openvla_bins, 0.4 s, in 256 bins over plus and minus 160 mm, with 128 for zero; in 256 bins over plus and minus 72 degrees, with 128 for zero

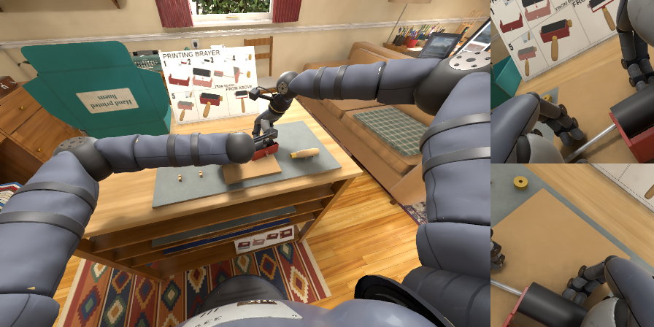R 61 -76 620, -4 93 37, -41 -35 84, 33, tips 15 22 125, 24 70 125, 7 71 125, -10 43 58, -22 41 52. L -42 -25 589, 3 49 87, 46 77 -45, 22, tips 16 -28 124, 24 -65 125, 7 -66 125, -10 -41 65, -22 -40 58. Head -8 49. Camera 469, 0 -67 -75

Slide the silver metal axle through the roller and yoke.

128 128 128 128 128 128 48 128 128 128 128 128 128 128 128 128 128 128 128 128 128 128 106 137 120 128 128 128 64 128 129 128 128 128 128 128 128 128 128 129 128 129 129 129 128 128
